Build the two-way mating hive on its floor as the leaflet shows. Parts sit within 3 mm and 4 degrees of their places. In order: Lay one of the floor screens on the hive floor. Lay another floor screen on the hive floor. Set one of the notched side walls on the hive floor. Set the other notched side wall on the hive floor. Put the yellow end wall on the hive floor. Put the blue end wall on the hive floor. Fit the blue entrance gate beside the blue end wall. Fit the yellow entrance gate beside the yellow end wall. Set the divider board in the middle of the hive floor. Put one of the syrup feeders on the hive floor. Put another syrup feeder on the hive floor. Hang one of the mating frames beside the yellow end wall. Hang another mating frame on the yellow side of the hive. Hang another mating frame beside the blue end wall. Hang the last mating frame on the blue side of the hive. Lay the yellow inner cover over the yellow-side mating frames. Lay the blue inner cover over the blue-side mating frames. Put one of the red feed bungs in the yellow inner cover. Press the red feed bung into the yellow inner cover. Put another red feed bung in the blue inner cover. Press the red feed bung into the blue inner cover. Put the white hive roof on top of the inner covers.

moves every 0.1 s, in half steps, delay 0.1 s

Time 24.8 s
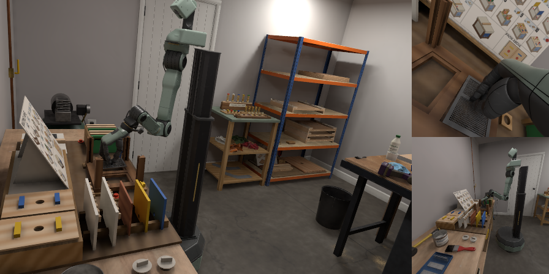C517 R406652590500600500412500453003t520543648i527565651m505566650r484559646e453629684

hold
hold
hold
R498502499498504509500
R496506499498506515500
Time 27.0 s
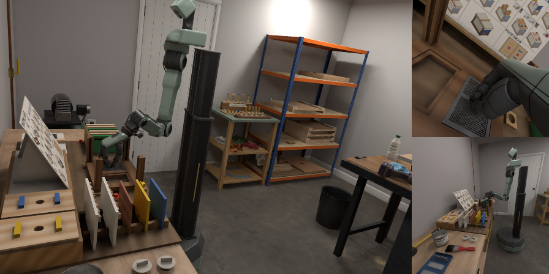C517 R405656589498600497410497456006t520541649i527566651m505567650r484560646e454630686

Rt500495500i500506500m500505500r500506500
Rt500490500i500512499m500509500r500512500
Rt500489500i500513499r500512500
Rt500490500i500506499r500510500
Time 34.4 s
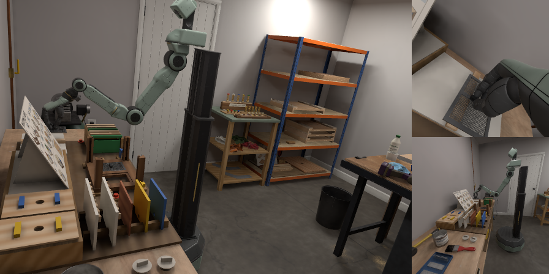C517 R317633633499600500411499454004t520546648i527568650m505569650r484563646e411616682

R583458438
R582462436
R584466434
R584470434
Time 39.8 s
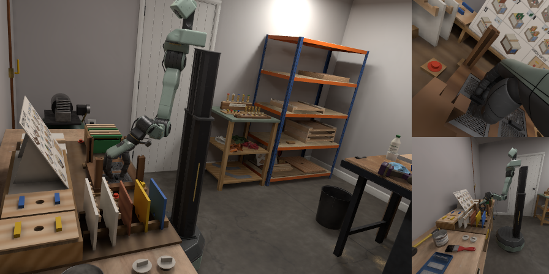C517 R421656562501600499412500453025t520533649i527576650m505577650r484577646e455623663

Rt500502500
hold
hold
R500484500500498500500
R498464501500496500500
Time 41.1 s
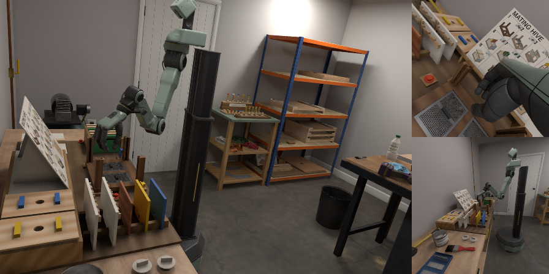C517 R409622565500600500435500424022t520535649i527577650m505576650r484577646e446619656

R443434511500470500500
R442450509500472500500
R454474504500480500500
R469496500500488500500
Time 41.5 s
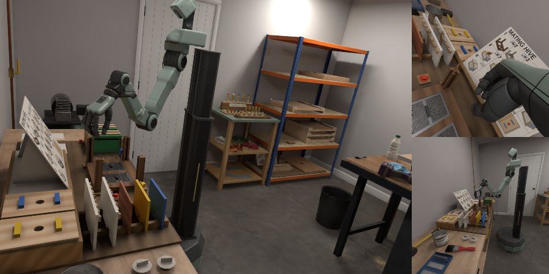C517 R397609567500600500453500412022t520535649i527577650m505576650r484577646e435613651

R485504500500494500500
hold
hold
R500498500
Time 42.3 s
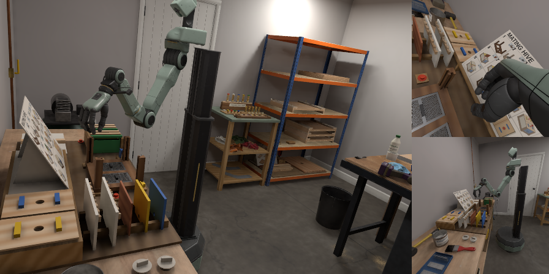C517 R394606566500600500457500410022t520535649i527577650m505576650r484577646e431609651

R501448502e498454494
R500458500e499458498
R500462500e500460500
R500462500e500460500
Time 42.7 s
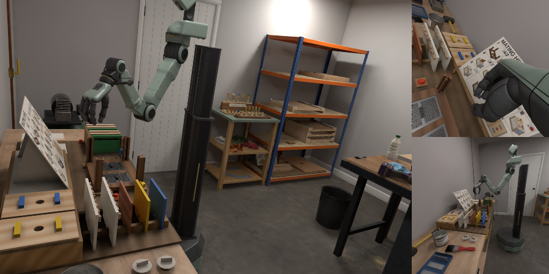C517 R394595567500600500457500410022t520535649i527577650m505576650r484577646e431600650

R500460500e500460500
R500462500e500460500
R500470500e503464503
R500484500e504476505
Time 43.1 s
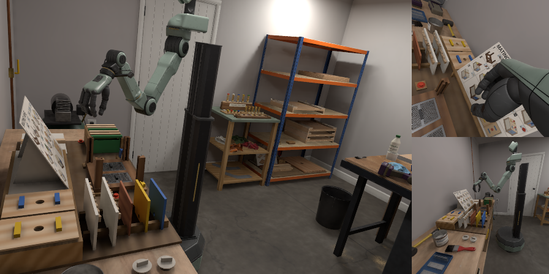C517 R394587566500600500457500410022t520535649i527577650m505576650r484577646e431591650

hold
hold
hold
hold
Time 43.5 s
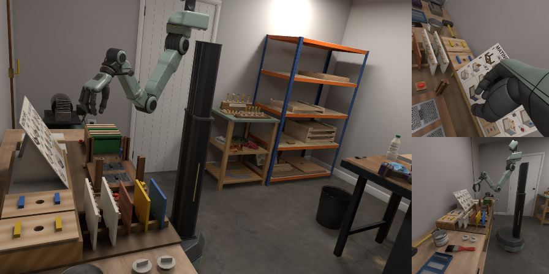C517 R394586566500600500457500410022t520535649i527577650m505576650r484577646e432588651

hold
B499500498
B498500495
B497500490
B495500485
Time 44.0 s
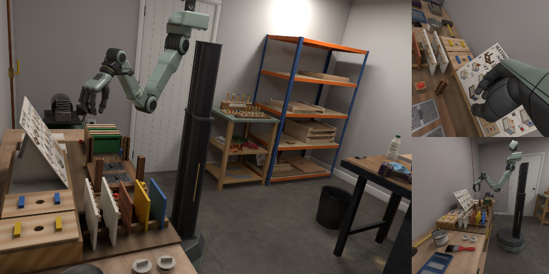C517 R394586567500600500456500410022t520535649i527577650m505576650r484577646e431588651

B493500479
R499498502 B492500475
B491500471
B489500467
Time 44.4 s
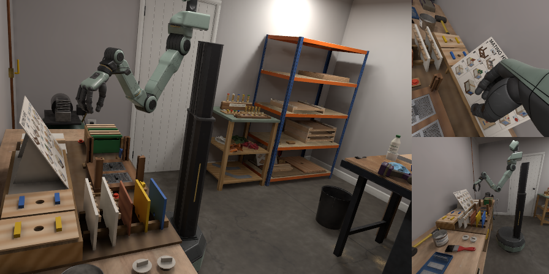C517 R388585573500600500451500413022t520535649i527577650m505576650r484577646e430588655

B487500462
R501500502 B486501458
B485501454
B483501451
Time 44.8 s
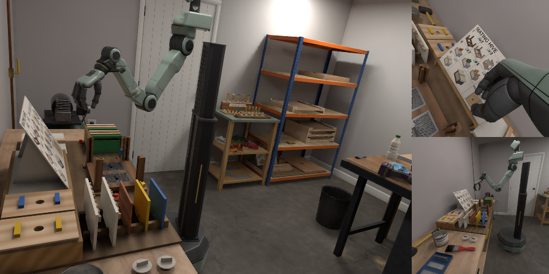C517 R378586586500600500442500419022t520535649i527577650m505576650r484577646e429588663

B482501448
B481501445
B481501443
B480501439
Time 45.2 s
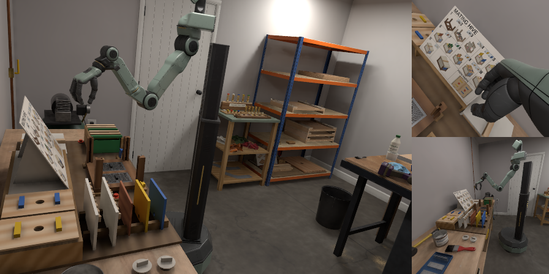C517 R366586607500600500429500429022t520535649i527577650m505576650r484577646e430588673

B479501437
R499500502 B478501435
B478502434
B477502432
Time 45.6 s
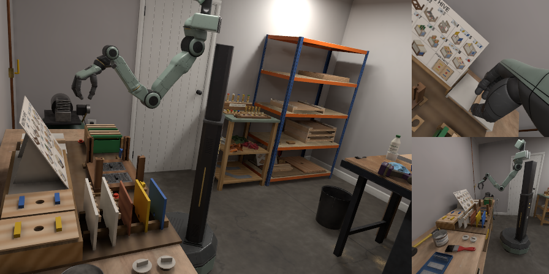C517 R357586633500600500417500444022t520535649i527577650m505576650r484577646e432588686

B477502432
B477502432
B476502432
B476502432
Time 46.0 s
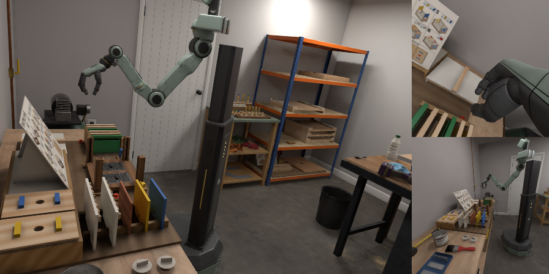C517 R353586664500600500407500463022t520535649i527577650m505576650r484577646e438588700

B477502432
B477502432
B477502434
B478502435
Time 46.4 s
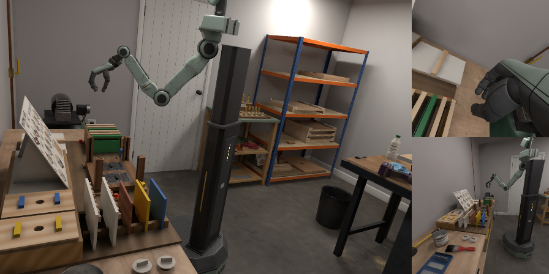C517 R356585694500600500401500484022t520535649i527577650m505576650r484577646e446588711

B479502437
B479502438
B480502440
B481501444
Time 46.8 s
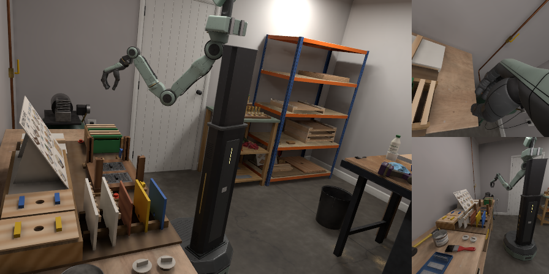C517 R364586722500600500400500504022t520535649i527577650m505576650r484577646e456588720

R499500498 B482501447
B483501448
B484501451
B485501455
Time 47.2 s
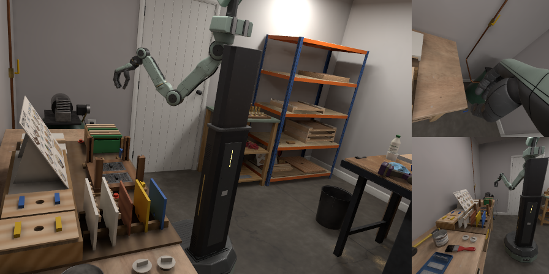C517 R375586743500600500402500521022t520535649i527577650m505576650r484577646e466588726

B486501459
B488501463
B490501467
R498500499 B491501471
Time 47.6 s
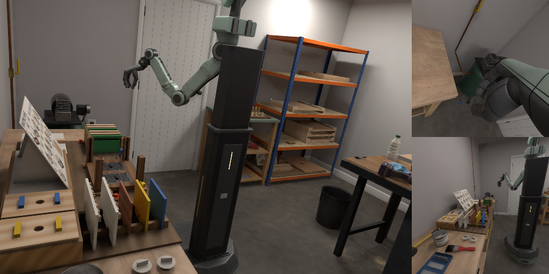C517 R386585758500600500406500533022t520535649i527577650m505576650r484577646e474588729

B492501476
B493501481
B495501485
R499500498 B497501490
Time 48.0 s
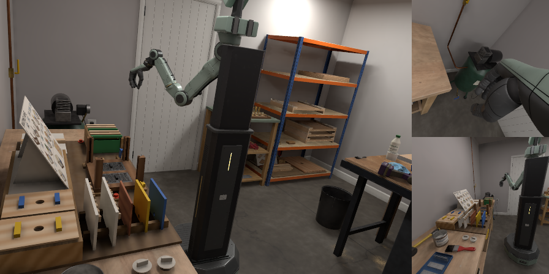C517 R393585766500600500408500540022t520535649i527577650m505576650r484577646e478588731

B499501495
B499501497
B495501498
B490501499
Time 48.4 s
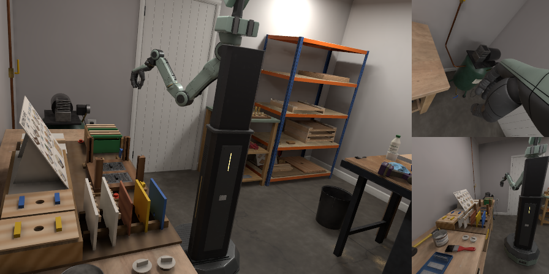C517 R395586767500600500409500542022t520535649i527577650m505576650r484577646e480588731

B485501501
B480501502
B475501504
B470500505
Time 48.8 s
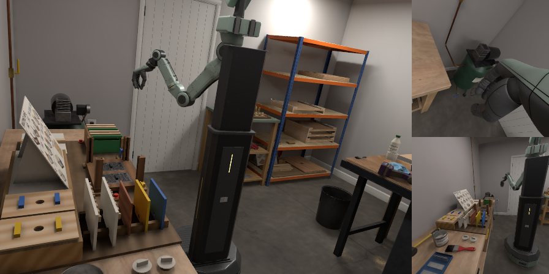C517 R399586764500600500410500543022t520535649i527577650m505576650r484577646e483588726

B466500506
B462500505
B458500505
B454499504
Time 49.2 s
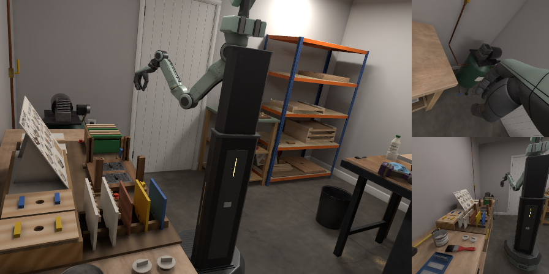C517 R404586751500600500410500544022t520535649i527577650m505576650r484577646e488588713

B451499503
B448499501
B444499500
B442499499
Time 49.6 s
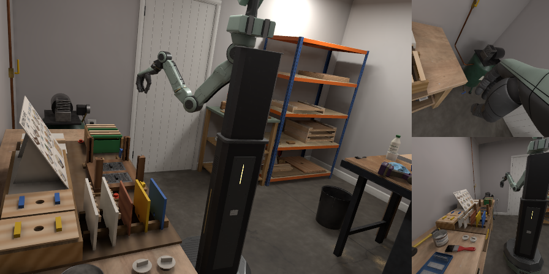C517 R412586732500600500410500544022t520535649i527577650m505576650r484577646e496588693

B440499498
B438499497
B437499496
B436499495
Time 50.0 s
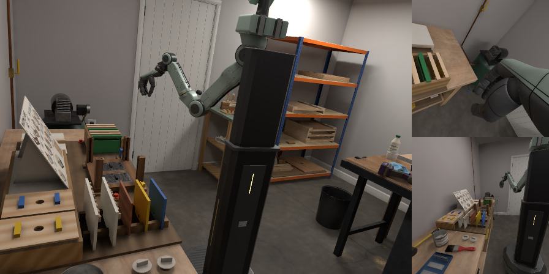C517 R422586707500600500411500545022t520535649i527577650m505576650r484577646e506588668

B435499494
B434499494
B435500493
B435500493
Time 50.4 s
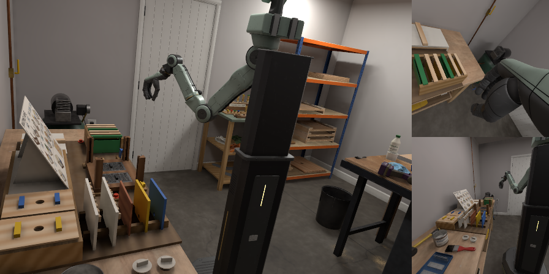C517 R433586682500600500411500546022t520535649i527577650m505576650r484577646e516588642

B436500495
B437500495
B439500494
B441500495
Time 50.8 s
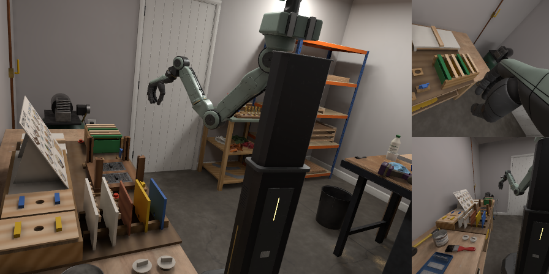C517 R444585657500600500412500548022t520535649i527577650m505576650r484577646e527588616

B443500496
B446500496
B449500496
B452500496
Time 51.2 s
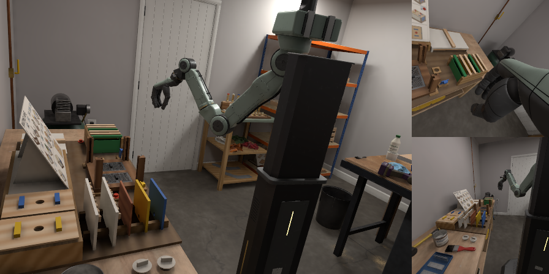C517 R453585635500600500413500549022t520535649i527577650m505576650r484577646e535588592

B456500496
B460500496
B464500497
B468500498
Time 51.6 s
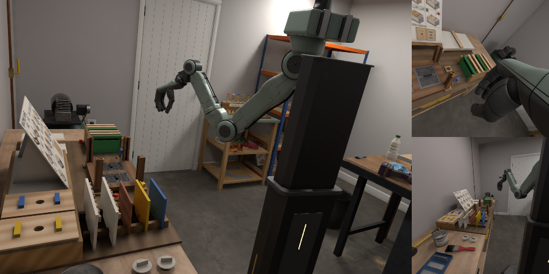C517 R461585617500600500413500550022t520535649i527577650m505576650r484577646e542588574

B473500498
B477500498
B482500499
B487500499
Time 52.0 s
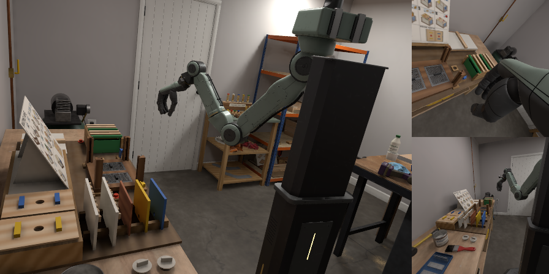C517 R465585606500600500414500550022t520535649i527577650m505576650r484577646e546588562

B492500500
hold
B500500504
B501500511
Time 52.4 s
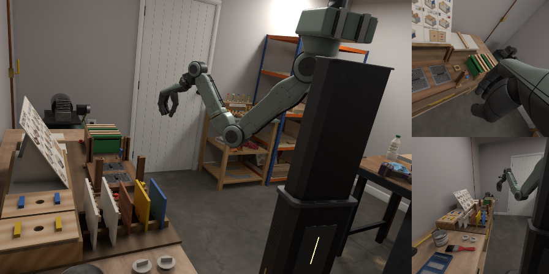C517 R466585603500600500414500550022t520535649i527577650m505576650r484577646e547588559

B500500519
B500500526
R498498494 B500500532
B500500539
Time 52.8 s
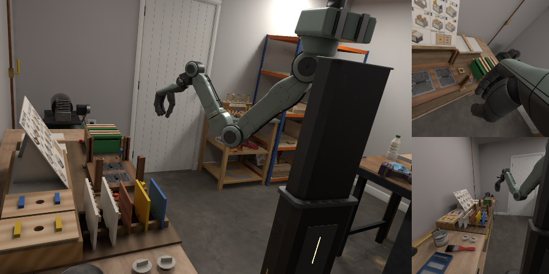C517 R461586596500600500411500546022t520535649i527577650m505576650r484577646e545588556

B500500544
B500500550
B500500554
R499500498 B500500558
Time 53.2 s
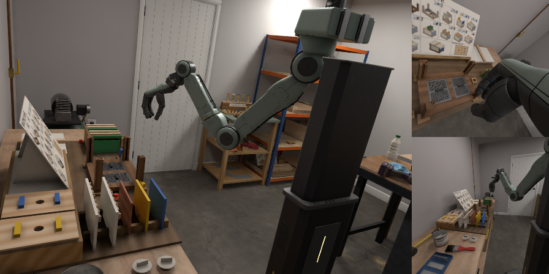C517 R451585576500600500406500534022t520535649i527577650m505576650r484577646e538588548

B500500561
R499500498500498500500 B500500564
B500500566
B500500567
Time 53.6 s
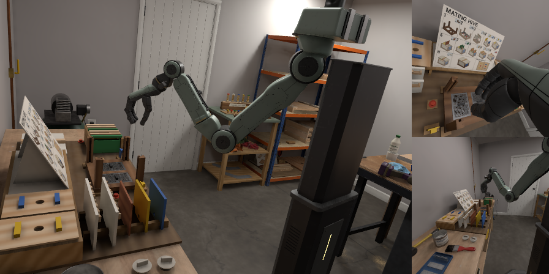C517 R440586546500600500401500515022t520535649i527577650m505576650r484577646e532588535

B500500567
B500500566
B500500564
B500500562
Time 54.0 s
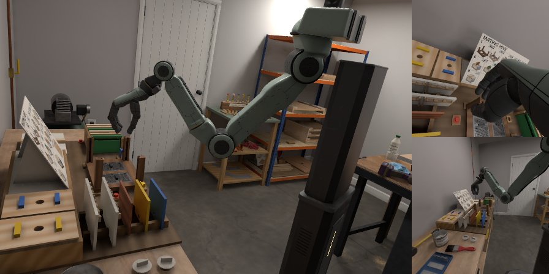C517 R436586511500600500400500494022t520535649i527577650m505576650r484577646e528588519

B500500559
B500500555
B500500551
B500500546
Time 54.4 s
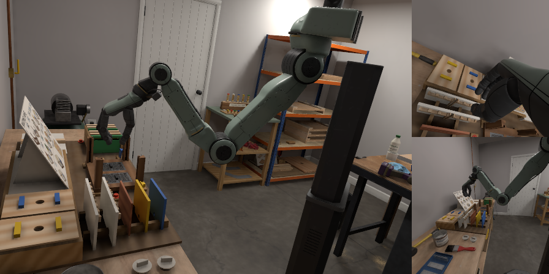C517 R438586481500600500403500476022t520535649i527577650m505576650r484577646e527588505

R501500502 B500500540
B500500533
B500500526
R501498504 B500500520
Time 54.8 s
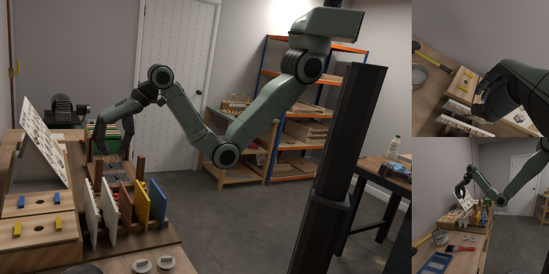C517 R443586460500600500407500464022t520535649i527577650m505576650r484577646e528588496

B500500513
R499500502500502500500
hold
hold
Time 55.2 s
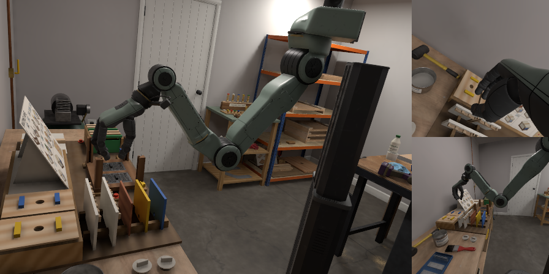C517 R445585454500600500408500460022t520535649i527577650m505576650r484577646e528588492

hold
hold
hold
R492502508502500501500t500497500i500503500m500504500r500503500
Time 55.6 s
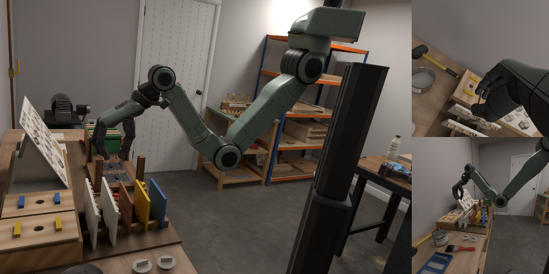C517 R445585454500600500408500461022t520535649i527577650m505576650r484577646e528588492

R482506517504498501500t500496500i500504500m500505500r500504500
R472522526507498502500i500504500
R466544534509496504500r500502500
R462562537512496505500
